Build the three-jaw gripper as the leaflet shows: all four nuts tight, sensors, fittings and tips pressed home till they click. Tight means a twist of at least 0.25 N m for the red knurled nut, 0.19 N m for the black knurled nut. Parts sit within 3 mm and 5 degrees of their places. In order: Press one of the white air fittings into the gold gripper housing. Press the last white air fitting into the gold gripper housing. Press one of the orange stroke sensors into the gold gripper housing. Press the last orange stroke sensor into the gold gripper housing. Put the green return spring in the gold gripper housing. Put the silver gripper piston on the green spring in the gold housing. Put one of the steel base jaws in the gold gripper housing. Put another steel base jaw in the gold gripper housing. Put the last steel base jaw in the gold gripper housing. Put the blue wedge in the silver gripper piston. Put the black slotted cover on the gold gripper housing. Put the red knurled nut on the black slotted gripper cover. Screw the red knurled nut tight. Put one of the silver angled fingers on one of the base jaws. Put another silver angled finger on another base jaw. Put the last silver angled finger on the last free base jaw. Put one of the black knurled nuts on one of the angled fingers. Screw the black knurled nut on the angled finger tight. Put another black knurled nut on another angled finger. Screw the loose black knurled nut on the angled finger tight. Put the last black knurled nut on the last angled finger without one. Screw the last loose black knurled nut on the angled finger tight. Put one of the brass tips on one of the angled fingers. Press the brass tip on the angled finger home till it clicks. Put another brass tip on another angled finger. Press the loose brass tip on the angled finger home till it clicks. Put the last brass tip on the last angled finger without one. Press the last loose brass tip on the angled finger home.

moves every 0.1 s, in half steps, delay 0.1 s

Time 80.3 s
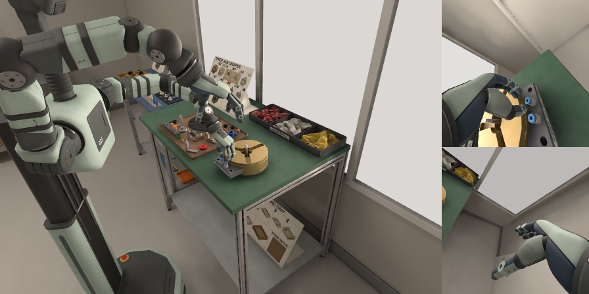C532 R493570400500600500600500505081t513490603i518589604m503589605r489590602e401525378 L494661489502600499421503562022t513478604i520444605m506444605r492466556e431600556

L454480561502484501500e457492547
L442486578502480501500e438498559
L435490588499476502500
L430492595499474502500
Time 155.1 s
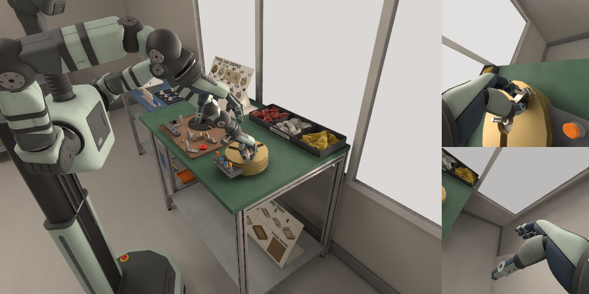C532 R493570400500600500600500505081t513490603i518589604m503589605r489590602e402525378 L518664491500600500400500498015t512476604i520448605m505448605r492464546e443565499

L497498501
Lm500506498
hold
hold
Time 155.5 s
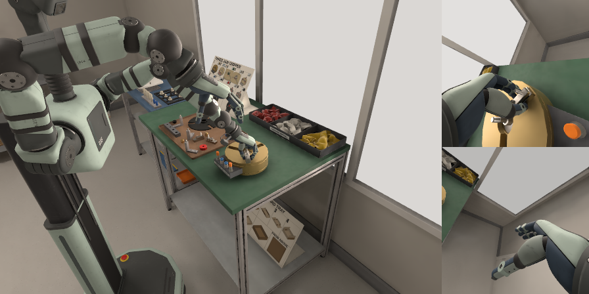C532 R493570400500600500600500505081t513490603i518589604m503589605r489590602e402525378 L518664491500600500400500498015t513476604i519448605m505448604r492464546e443565499

hold
hold
L497500501t501490498i500505499m500504498
Lt500497500i500501500m500501500
L496500501t500501500i500499500m500499500
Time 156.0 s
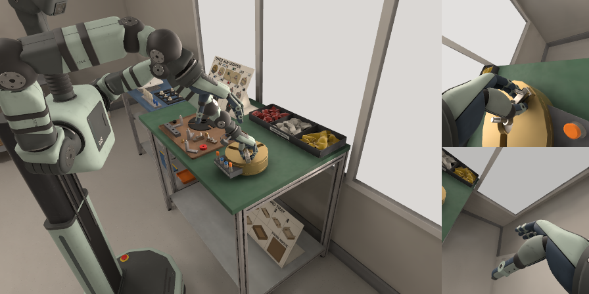C532 R493570400500600500600500505081t513490603i518589604m503589605r489590602e401525378 L518664491500600500400500498016t513476604i520448605m505447605r492464546e443565499

hold
Lt500501500i500499500m500499500
L497500501t500502500
Lt500504500i500496500m500497500
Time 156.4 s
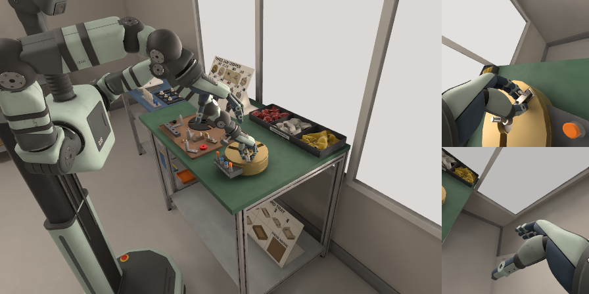C532 R493570400500600500600500505081t513490603i518589604m503589605r489590602e401525378 L518664491500600500400500498018t512477604i520446605m505446605r492464546e443565499

Lt500506500i500495500m500496500
Lt500506500i500495500
Lt500505500i499496500
hold
